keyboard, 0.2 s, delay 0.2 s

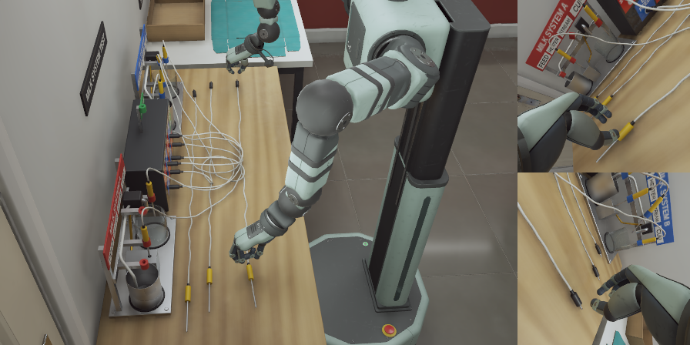R -67 979 1546, -5 94 34, -99 -2 -11, 2, tips 13 29 103, 13 51 104, 6 37 62, -8 34 55. L -13 977 770, 1 100 -1, 99 -1 15, 21, tips 13 -23 104, 20 -57 105, 5 -57 105, -8 -34 55. Base. Camera 1039, 1 68 73, 100 -1 0

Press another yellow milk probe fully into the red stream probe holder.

R> d1 f16 w1 e1 z9 L> a1 f17 e1
